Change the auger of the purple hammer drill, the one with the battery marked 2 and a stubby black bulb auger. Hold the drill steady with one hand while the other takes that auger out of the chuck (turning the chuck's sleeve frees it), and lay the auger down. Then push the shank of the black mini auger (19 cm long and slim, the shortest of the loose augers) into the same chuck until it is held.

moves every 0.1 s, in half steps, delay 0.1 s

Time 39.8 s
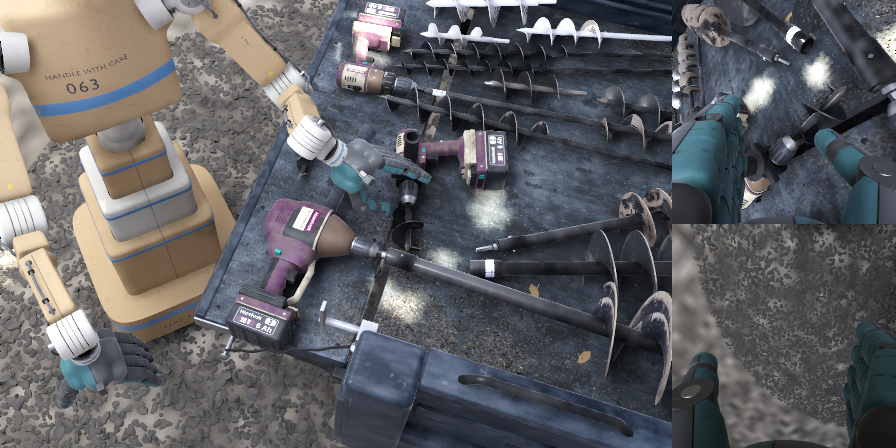C560 R384890375500600501589500545156t500404681i543593684m514593684r486593684l457593684e339836444 L541860484573568497442559443091t500551680i543435694m514435694r486435694l457435694e475854557

L506504498525522515500i500495498m500495498r500495498l500495498
L506506500525520515500i500495498m500495498r500495498l500495498
L506504500525520515500i500495498m500495498r500495498l500495498
L506506502525520515500i500497499m500497499r500497499l500497499
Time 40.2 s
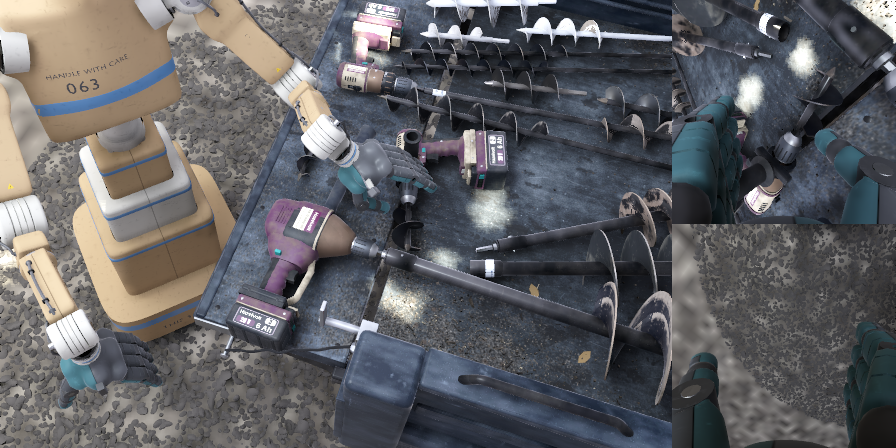C560 R384890375500600501589500545156t500404681i543593684m514593684r486593684l457593684e339836444 L543862484564577500428560465097t500551680i543429692m514429692r486429692l457429692e481849555

L506508502525520513500i500500499m500500499r500500499l500500499
L506510506525520515500i500502500m500502500r500502500l500502500
L506510506525520515500i500503500m500503500r500503500l500503500
L505510510525520513500i500504500m500504500r500504500l500504500
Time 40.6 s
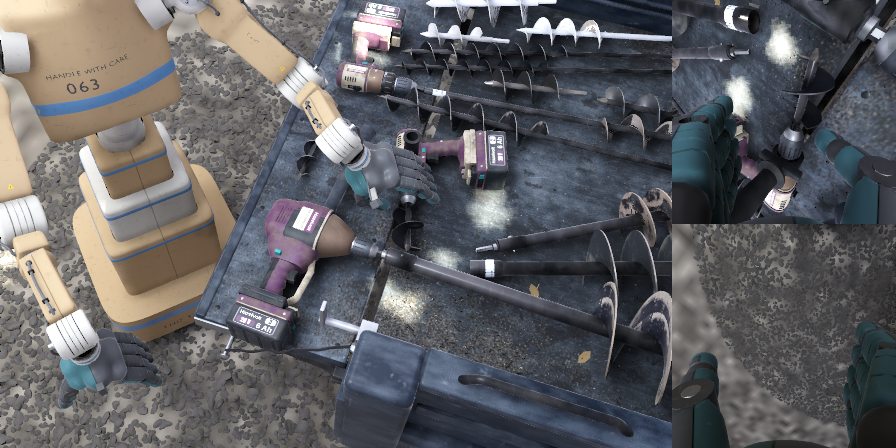C560 R384890375500600501589500545156t500404681i543593684m514593684r486593684l457593684e339836444 L545865485555583507418556489096t500551680i543430692m514430692r486430692l457430692e484845551

L505512512525520513500i500504500m500504500r500504500l500504500
L505514514525520515500i500504500m500504500r500504500l500504500
L505516514525520515500i500505500m500505500r500505500l500505500
L505516518525520513500i500505500m500505500r500505500l500505500
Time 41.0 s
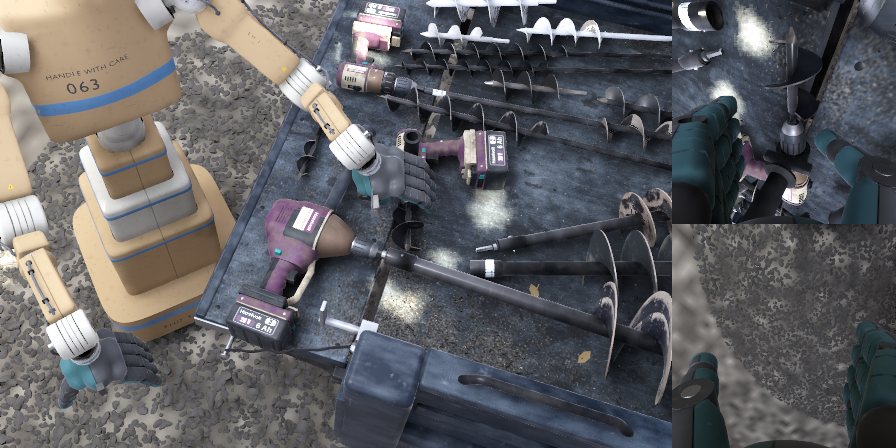C560 R384890375500600501589500545156t500404681i543593684m514593684r486593684l457593684e339836444 L547869487547587516412545513091t500551680i543435692m514435692r486435692l457435692e485843548

L505516520523518513500i500505500m500505500r500505500l500505500
L501506512514512507500i500505500m500505500r500505500l500505500
Li500505500m500505500r500505500l500505500
L496496502500500500500i500504500m500504500r500504500l500504500
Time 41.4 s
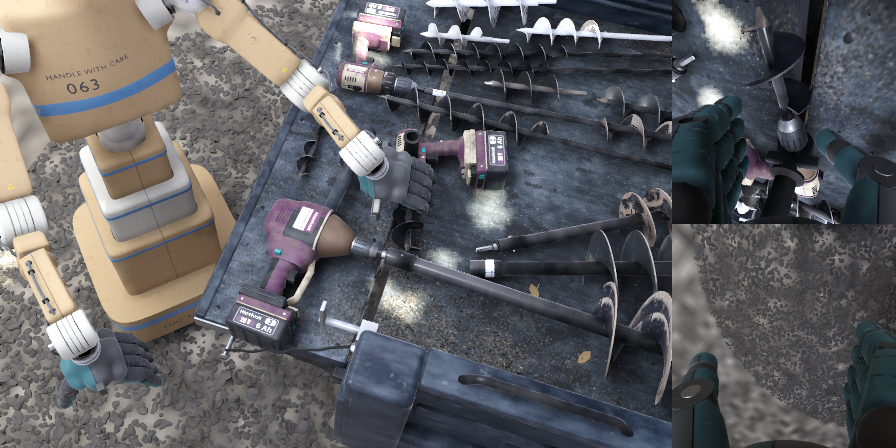C560 R384890375500600501589500545156t500404681i543593684m514593684r486593684l457593684e338836444 L547872490543588522411538526085t500551680i543441692m514441692r486441692l457441692e485842547

Li500504499m500504499r500504499l500504499
Li500504499m500504499r500504499l500504499
L500496502i500504499m500504499r500504499l500504499
L504504504i500505499m500505499r500505499l500505499
L506516506i500505499m500505499r500505499l500505499
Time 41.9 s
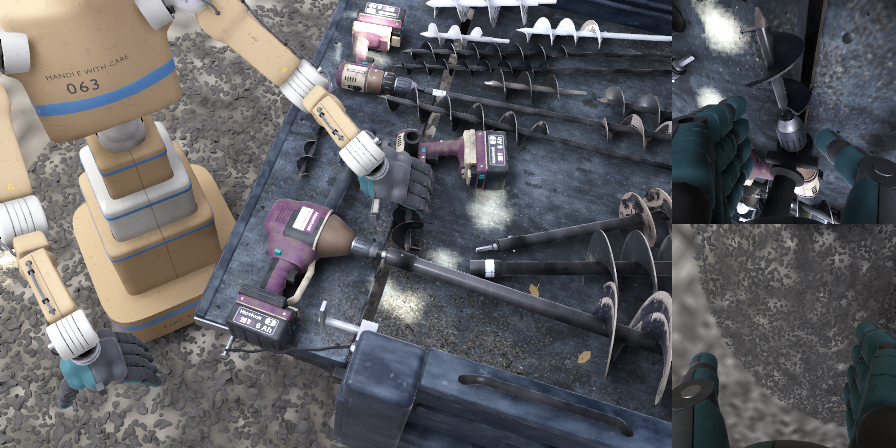C560 R384890375500600501589500545156t500404681i543593684m514593684r486593684l457593684e338836444 L548872490543588522411537525079t500551680i543447691m514447691r486447691l457447691e485842547

L508522508i500505499m500505499r500505499l500505499
L508520508i500505499m500505499r500505499l500505499
L508518508i500505499m500505499r500505499l500505499
L508518508i500505499m500505499r500505499l500505499
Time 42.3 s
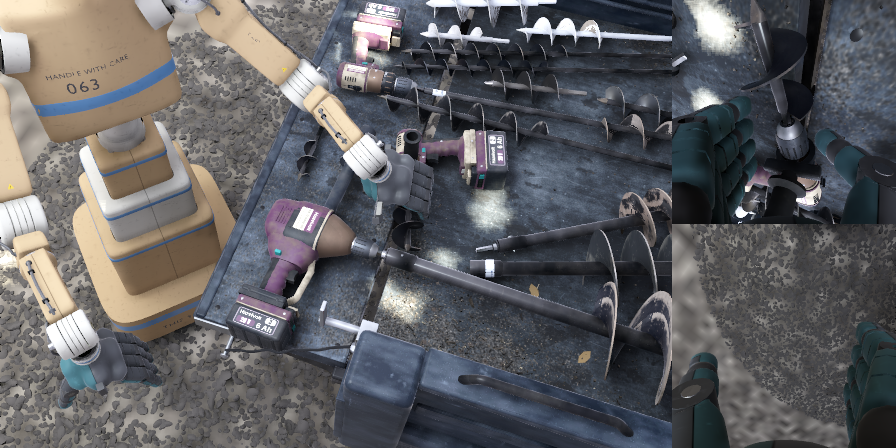C560 R384890375500600501589500545156t500404681i543593684m514593684r486593684l457593684e339836444 L550878491543588522411537525073t500551680i543453689m514453689r486453689l457453689e485843549

L506514506i500504499m500504499r500504499l500504499
L504510506i500504499m500504499r500504499l500504499
L502508504i500504499m500504499r500504499l500504499
L502506504i500504499m500504499r500504499l500504499
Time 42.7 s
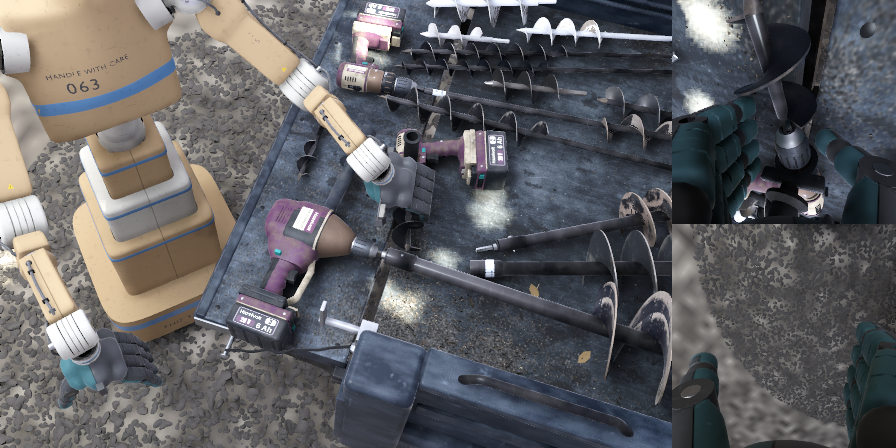C560 R384890375500600501589500545156t500404681i543593684m514593684r486593684l457593684e338836444 L552882493543588522411537525068t500551680i543458688m514458688r486458688l457458688e485844550

L500502502i500504498m500504498r500504498l500504498
L498498502
Li500503498m500503498r500503498l500503498
Li500504498m500504498r500504498l500504498
